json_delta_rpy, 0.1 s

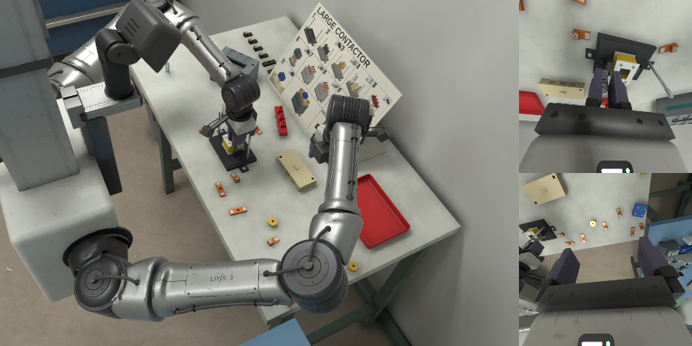R 547 -168 303, 0 0 -100, 0 -100 0, 94. L 472 128 112, -1 0 -100, -4 100 0, 13. Base. Camera 40 -660 1188, 33 49 -81, 89 -45 9

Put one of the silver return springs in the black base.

{"left": {"position": {"x": 0.4, "y": -1.0, "z": -7.7}, "rotation": {"roll": -0.1, "pitch": 0.1, "yaw": -0.2}, "grip": 0.07}}
